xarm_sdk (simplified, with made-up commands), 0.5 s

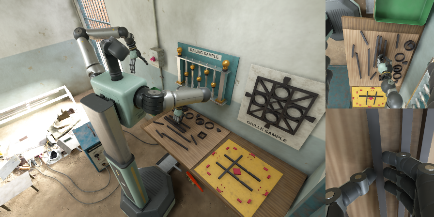R 470 -112 37, 0 0 -100, -98 19 0, 7, tips 0 -13 144, 23 11 146, 0 11 146, -23 12 147. L 445 246 488, 5 -18 -98, 98 -17 8, 126, tips 0 76 145, 23 -74 147, 0 -74 147, -23 -74 147. Base. Camera -403 -732 1058, 57 53 -63, 61 -78 -10
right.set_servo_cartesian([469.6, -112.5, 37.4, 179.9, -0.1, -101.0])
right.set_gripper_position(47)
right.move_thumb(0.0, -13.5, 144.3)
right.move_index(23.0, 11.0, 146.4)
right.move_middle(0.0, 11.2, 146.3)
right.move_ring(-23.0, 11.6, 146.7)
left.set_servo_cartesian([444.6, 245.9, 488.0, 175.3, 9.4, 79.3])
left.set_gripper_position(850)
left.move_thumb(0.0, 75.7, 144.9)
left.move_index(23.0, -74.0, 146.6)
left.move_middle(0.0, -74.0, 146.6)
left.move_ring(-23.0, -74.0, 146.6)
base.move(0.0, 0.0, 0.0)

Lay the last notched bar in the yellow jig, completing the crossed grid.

right.set_servo_cartesian([446.3, -186.4, 69.9, 180.0, -0.3, -112.3])
right.set_gripper_position(0)
right.move_thumb(0.0, -0.4, 138.7)
right.move_index(23.0, 4.2, 143.8)
right.move_middle(0.0, 4.4, 143.6)
right.move_ring(-23.0, 5.2, 144.3)
left.set_servo_cartesian([444.0, 246.2, 488.1, 175.3, 9.4, 79.3])
base.move(0.0, 0.1, 0.0)
